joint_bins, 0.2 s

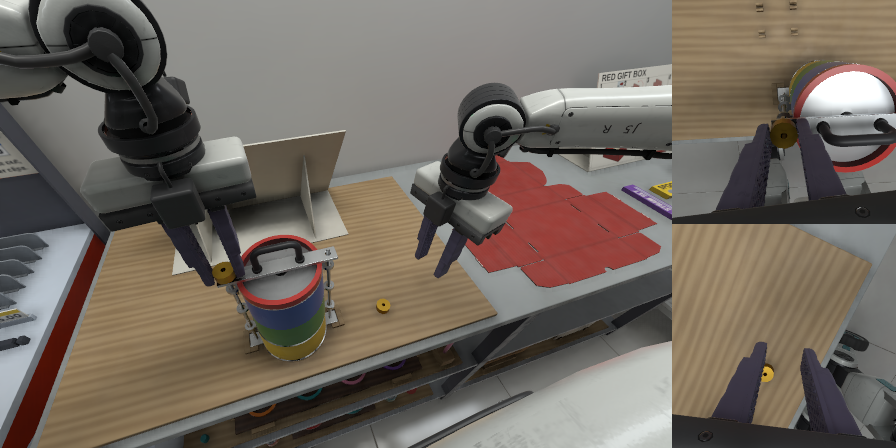R joints 116 68 -117 125 -84 83 -47, 365 -296 140, 0 0 -100, -98 -19 0, 36. L joints 112 20 -95 101 -69 88 81, 397 34 236, 0 0 -100, 2 -100 0, 27. Torso joints 361. Base. Head -21 45. Camera 146 -29 532, 66 -25 -71, -36 -93 0

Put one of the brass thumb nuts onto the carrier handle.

128 128 128 128 128 128 128 72 127 128 127 128 127 127 128 20 128 128 128 128 128 128
